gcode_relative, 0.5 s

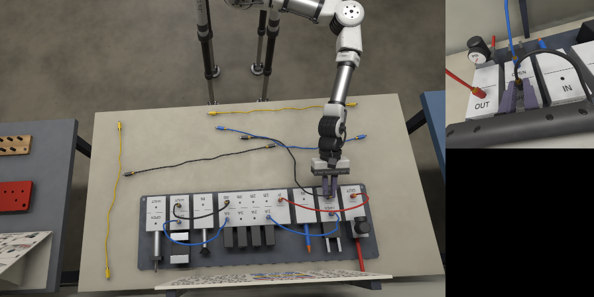R 905 249 74, 83 0 -56, -1 -100 -1, 14. Base. Camera 1088 -66 1110, -33 -3 -94, 5 100 -4

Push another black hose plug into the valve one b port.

G91 G1 X0.1 Y-0.9 Z4.0 A0.0 B0.0 C0.0 S23.6
